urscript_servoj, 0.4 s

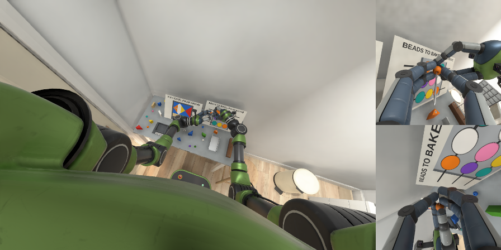R joints -8 1 85 95 -38 87, 608 -11 189, 51 57 -64, -48 -43 -76, 0, tips 0 -8 146, 12 8 147, -12 8 147. L joints -1 8 56 110 -87 -3, 584 16 187, 73 -69 -5, -58 -65 50, 8, tips 0 13 146, 12 -12 147, -12 -12 146. Torso joints 813. Base. Camera 92 20 957, 41 14 -90, 32 -95 0
servoj([-0.1351, 0.0135, 1.4891, 1.6566, -0.6682, 1.5142]) # right
rq_move(255) # right
set_thumb([0.000, -0.008, 0.146]) # right
set_index([0.012, 0.008, 0.147]) # right
set_middle([-0.012, 0.008, 0.147]) # right
servoj([-0.0156, 0.1424, 0.9692, 1.9210, -1.5183, -0.0548]) # left
rq_move(238) # left
set_thumb([0.000, 0.013, 0.146]) # left
set_index([0.012, -0.012, 0.147]) # left
set_middle([-0.012, -0.012, 0.146]) # left
set_torso([0.813])
set_base([0.000, 0.000, 0.0000])

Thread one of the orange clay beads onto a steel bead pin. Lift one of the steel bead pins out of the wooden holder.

rq_move(254) # right
set_thumb([0.000, -0.003, 0.143]) # right
set_index([0.012, 0.004, 0.145]) # right
set_middle([-0.012, 0.003, 0.145]) # right
servoj([-0.0169, 0.1451, 0.9613, 1.9315, -1.5215, -0.0523]) # left
rq_move(224) # left
set_thumb([0.000, 0.017, 0.146]) # left
set_index([0.012, -0.016, 0.147]) # left
set_middle([-0.012, -0.016, 0.147]) # left
